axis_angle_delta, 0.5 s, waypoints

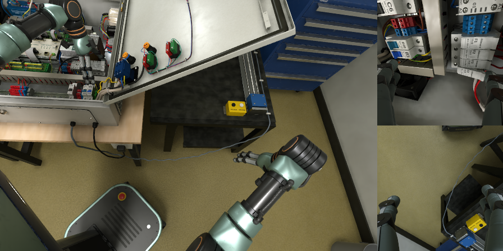R 544 -236 914, 0 0 -100, 0 100 0, 126, tips 0 -75 146, 12 74 147, -12 74 147. L 434 491 835, -6 -34 -94, 77 58 -26, 126, tips 0 79 144, 12 -74 146, -12 -74 147. Camera 241 -80 1535, 38 17 -91, 68 -72 15

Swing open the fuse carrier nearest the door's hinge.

right position: 0.0 -0.1 0.0; rotation: 0.77 -0.64 -0.02 0.1
left position: -1.5 -1.5 2.1; rotation: -0.72 0.51 -0.48 0.3; thumb: 0.0 -0.7 0.3; index: 0.0 -0.1 -0.1
